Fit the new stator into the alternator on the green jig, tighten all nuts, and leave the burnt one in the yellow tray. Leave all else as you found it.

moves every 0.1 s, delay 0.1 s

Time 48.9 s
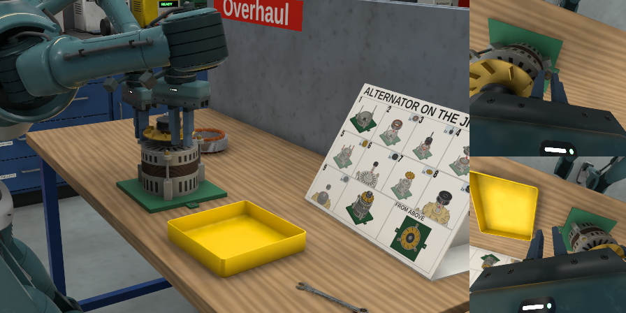C518 R472590554500600500412500548018e485527480 L444603610500600500462500592014e406513665

L500501500499555500500
L500501500500555500500e500507503
L500500500500555500500
L500500499500555500500
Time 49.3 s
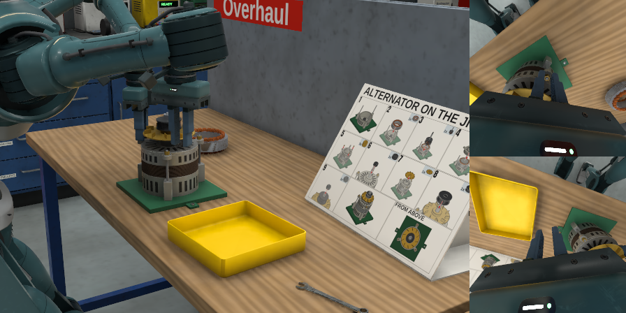C518 R472590554500600500412500548018e485527480 L444603610500600500540500592014e406516667

L500500500500555500500e500505503
L500500500500555500500
L500500500499554500500
L500501500499555500500e499506503
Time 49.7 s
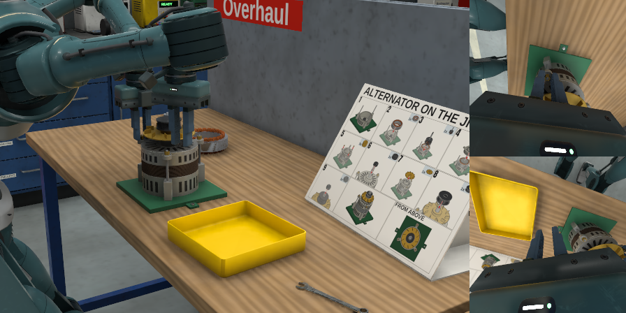C518 R472590554500600500412500548018e485527480 L444603610500600500594500535014e405519668

L500500500500555500500
L500500500500555500500
L500500500500555500500
L500500500500555500500e500503501
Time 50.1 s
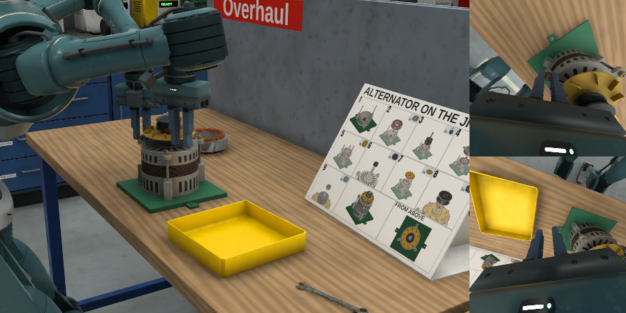C518 R472590554500600500412500548018e485527480 L444603610500600500590500456014e405522669

L499501500500555500500
L500500500500555500500
L500500500500555501500e500504502
L500500500500555501500
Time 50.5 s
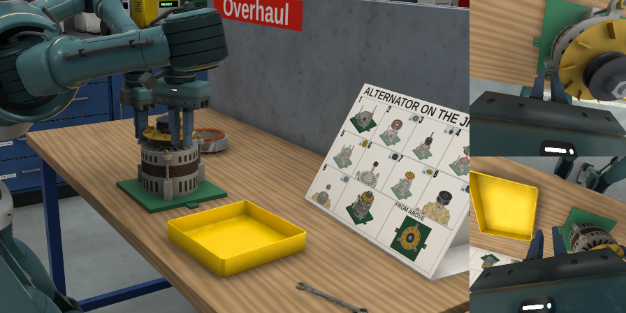C518 R472590554500600500412500548018e485527480 L444603610500600500531500405014e405523670

L500501500500551500500
L500500500500533500500
hold
L500500499500502500500
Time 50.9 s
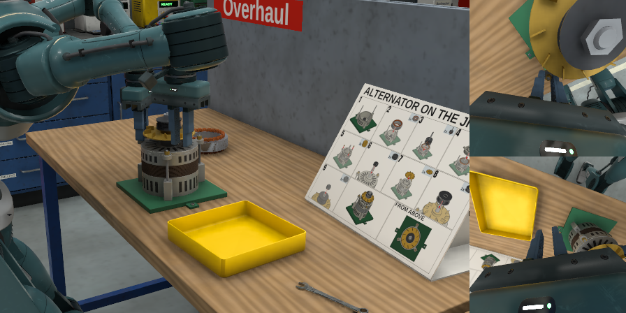C518 R472590554500600500412500548018e485527480 L444603610500600500472500404014e405525670

hold
L500500500500500500486
hold
hold
